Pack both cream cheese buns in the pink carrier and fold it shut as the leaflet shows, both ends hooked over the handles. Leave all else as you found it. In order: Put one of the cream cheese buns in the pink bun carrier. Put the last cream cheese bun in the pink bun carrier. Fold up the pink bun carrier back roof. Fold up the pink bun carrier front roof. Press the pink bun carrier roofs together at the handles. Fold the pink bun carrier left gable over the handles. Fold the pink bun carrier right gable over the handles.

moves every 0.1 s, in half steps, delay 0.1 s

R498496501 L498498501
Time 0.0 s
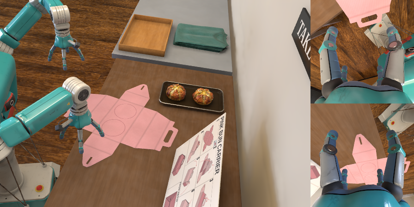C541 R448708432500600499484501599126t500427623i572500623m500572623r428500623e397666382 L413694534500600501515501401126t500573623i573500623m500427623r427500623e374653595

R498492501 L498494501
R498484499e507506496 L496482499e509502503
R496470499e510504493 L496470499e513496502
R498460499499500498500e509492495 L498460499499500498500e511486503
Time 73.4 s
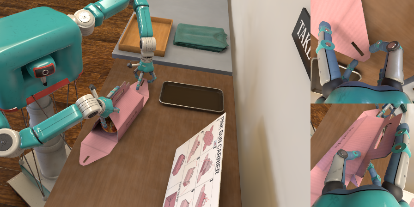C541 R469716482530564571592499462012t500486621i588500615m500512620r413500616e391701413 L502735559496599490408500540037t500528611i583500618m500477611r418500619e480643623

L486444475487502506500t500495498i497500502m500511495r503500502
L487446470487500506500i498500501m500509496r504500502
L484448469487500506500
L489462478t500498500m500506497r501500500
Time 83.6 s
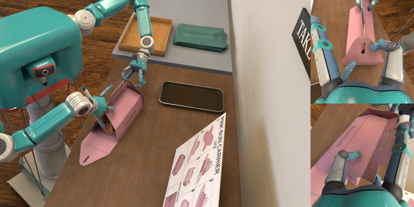C541 R465717484542563566590479462013t500488621i588500615m500515622r413500616e385704410 L486717524467559426419442491047t500530613i595500610m500470611r405500610e483646621

R498510501495500491500
R498510501495500491500 Lt500501500
R500508500496500495500
R500508500498500499500t500502499i499500501m500492497
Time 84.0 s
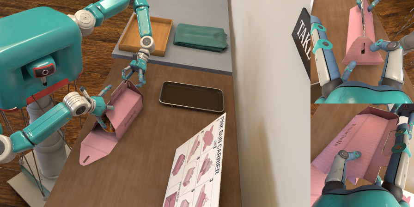C541 R465717484546561565589473463013t500488621i588500615m500515622r413500616e384705410 L486717524467559426419443490047t500530613i595500610m500470611r405500610e483646621

Ri498500501m500491496r501500501
Rt500503498m500490495r502500502
Rt500504498i498500501m500489495r504500502
Rt500505498i496500502m500487494r503500502
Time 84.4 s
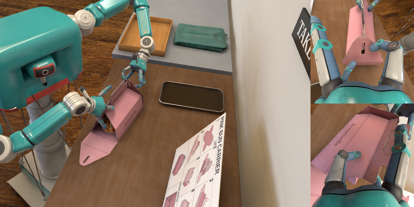C541 R465717484546561564589472463013t500488621i586500616m500514622r414500617e384705410 L486717524467559426419442490047t500530612i595500610m500470611r405500610e483646621

Rt500506497i495500503m500486493
Rt500507496i494500503m500485492r503500502
hold
Rt500508496i496500502m500484491
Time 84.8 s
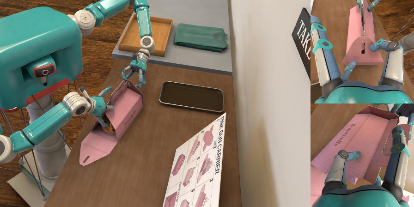C541 R465717484546561564589472463011t500489620i580500619m500513621r418500619e384705410 L486717524467559426419442491047t500531612i595500610m500470611r405500610e483646621

Ri496500502r502500501 Lt500500501
hold
hold
Rm500486492r502500501
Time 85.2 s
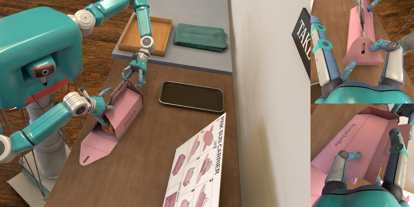C541 R465718484546561564589472463009t500490620i577500621m500512621r420500620e384705410 L486716524467559426419442491047t500530613i595500610m500470611r405500610e483646621

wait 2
Rt500506497m500487493
Rt500500499i506500497m500495496r495500497 Lt500501500
Rt500490502i512500493m500507501r489500493
Rt500485503i515500491m500513502r484500489
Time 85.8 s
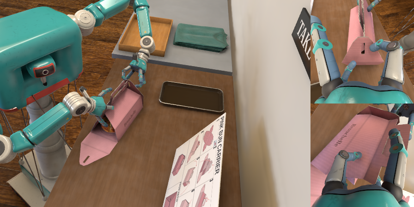C541 R465718484546561564589472463009t500489620i579500620m500512621r420500620e384705410 L486717524467559426419442491047t500530613i595500610m500470611r405500610e483646621

Rt500486503i512500492m500514503
Rt500489502i509500494m500512502r491500493 Lt500500501
Ri506500495m500508501
Rt500499500
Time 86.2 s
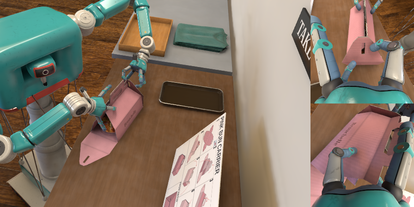C541 R465718484546562564589472463041t500473623i594500611m500527623r405500609e384706410 L486717524467559426419442491047t500530612i595500610m500470611r405500610e483646621

R500496500t500503500i502500498
R500488500502500506500
R500480500503500510500t500501500m500501500
R502476501505500511500t500505498i499500501m500492497r501500501
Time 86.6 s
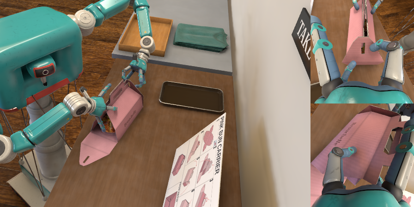C541 R465718484545562564589474463043t500474623i596500609m500530624r403500608e384705410 L486717524467559426419442490047t500530613i595500610m500470611r405500610e483646621

R504476501506500513500t500510496i496500503m500483494r504500503
R507476502507500517500t500512495i495500504m500480493r506500505
R509478502508500521500t500507497i495500504m500487495
R509478502509500522500t500502500i495500504m500497500r505500504
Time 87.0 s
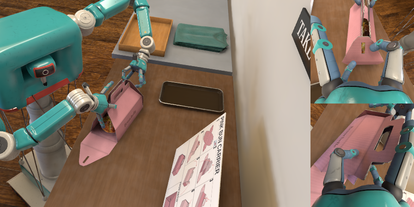C541 R466713484537564568592487462020t500483620i592500611m500517619r408500612e389700411 L486717524467559426419442490047t500530613i595500610m500470611r405500610e483646621

R508480500508500519500t500497502i495500504m500505503r505500504
R504488501505500511500t500495503i494500504r506500504
Rt500499502i495500504m500503502r503500502 Lt500501500
Rt500500501i498500502m500501501r501500500
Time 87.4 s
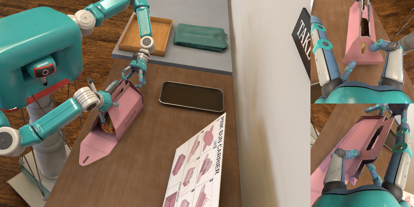C541 R468710484529564571592500462026t500480622i586500616m500519621r414500616e392698412 L486717524467559426419442490047t500530613i595500610m500470611r405500610e483646621

R500498500500500500500i501500499m500501501
Ri504500497r497500498
Ri506500495r496500497
Ri508500494r495500497
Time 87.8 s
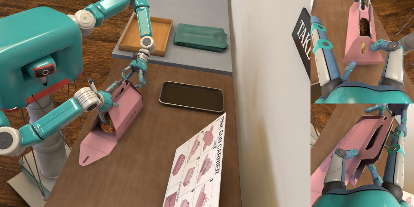C541 R468710484529564571592500462027t500481623i586500617m500521622r412500615e392698412 L486717524467559426419443490048t500531613i595500610m500470611r405500610e483646621

Rm500501500r496500497
R496498501t500499500i506500495r497500498
Rr497500498
Ri503500498
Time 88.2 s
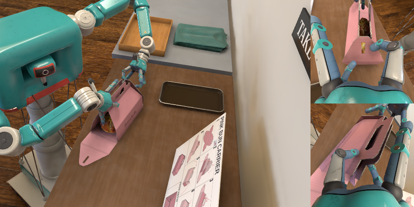C541 R467710484529564571592500462028t500480623i592500612m500522622r409500613e392698412 L486717524467559426419443490048t500531613i595500610m500470611r405500610e483646621

hold
hold
Rt500502500m500498500
R500498500t500506498i498500501m500493498r499500499 Lt500499500
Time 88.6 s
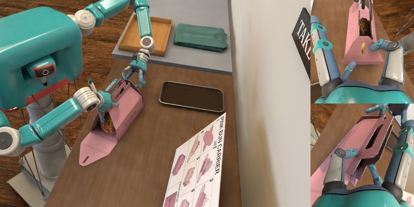C541 R467710484529564571592500462029t500479623i594500610m500522622r407500612e392698412 L486717524467559426419443490048t500531613i595500610m500470611r405500610e483646621

Rt500506498i495500504m500491497r502500501
R500498500t500505498i495500504r504500503
R500496500i495500504m500494498r504500503
R500496500t500503499i494500504
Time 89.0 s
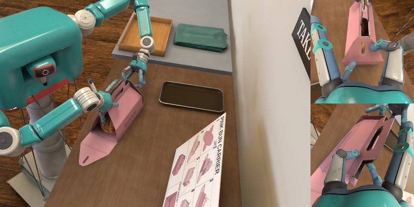C541 R468710484529564571592500462019t500484621i591500613m500517621r411500615e392698412 L486717524467559426419442490047t500530613i595500610m500470611r405500610e483646621

Ri494500504 Lt500501500
Rt500503499i494500504r500500499
Ri494500503
Rm500497499
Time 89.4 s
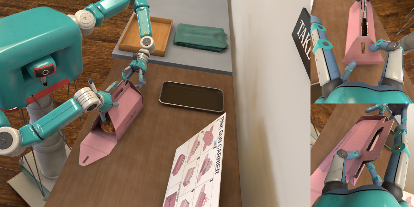C541 R468710484529564571592500462016t500486621i584500618m500515621r416500618e392698412 L486717524467559426419443490047t500530613i595500610m500470611r405500610e483646621

Ri497500502
Ri497500502r497500498
hold
Ri499500500
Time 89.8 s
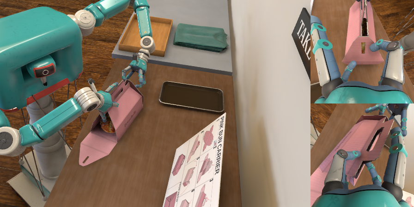C541 R468710484529564571592500462015t500486621i578500621m500515621r417500619e392698412 L486717524467559426419443490047t500530613i595500610m500470611r405500610e483646621

hold
Ri499500500
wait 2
R498502501
R498504501
R498506501
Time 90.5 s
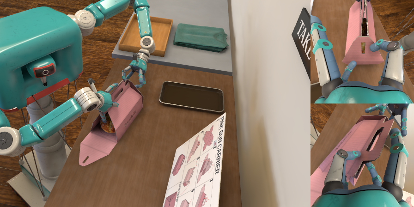C541 R468711484529564571592500462015t500486621i577500621m500515621r416500618e392698412 L486717524467559426419443490047t500530613i595500610m500470611r405500610e483646621

R498508501t500502500
R496508501
R496508501m500496499
R496510501t500503499i498500501m500494498
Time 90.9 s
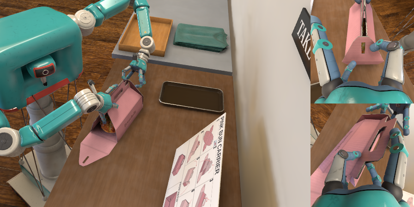C541 R468712484530564571592500462013t500488621i578500620m500514621r416500618e391700412 L486717524467559426419443490047t500531613i595500610m500470611r405500610e483646621

R499510502t500504498m500492497r499500499
Rt500504498m500492496 Lt500499500
Rt500504497i497500502m500491495
R496500501t500504498m500491495
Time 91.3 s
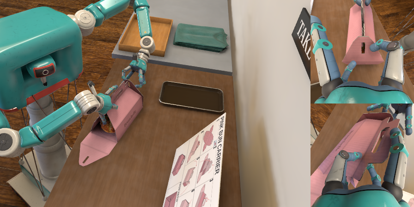C541 R468713484530564571592500462006t500491620i578500621m500511620r418500619e391700413 L486717524467559426419442490047t500530613i595500610m500470611r405500610e483646621

Ri498500501
Rt500505499m500492497 Lt500501500
hold
Rt500507497m500489494
Rt500510494m500484490 Lt500501501
Rt500510493m500483489
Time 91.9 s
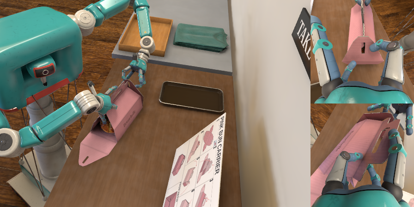C541 R467714484529564571592500462001t500493619i575500622m500508619r419500620e391700413 L486717524467559426419443490047t500530613i595500610m500470611r405500610e483646621

R500500500t500512493m500481488
R500502500
R498504501m500482488
R498506501t500512492
R498510501
R498514501
R498516501
